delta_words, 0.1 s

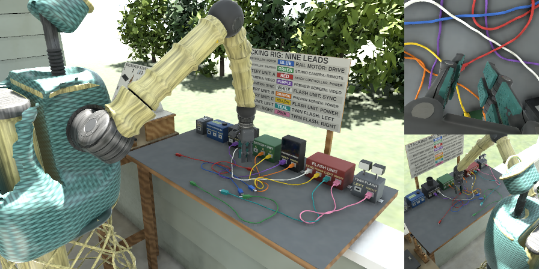R 184 673 1352, 0 100 0, -16 0 99, 35. Base. Camera 739, -1 38 92, 100 2 0

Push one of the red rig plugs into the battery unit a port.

R up 2 near 2 cw 21
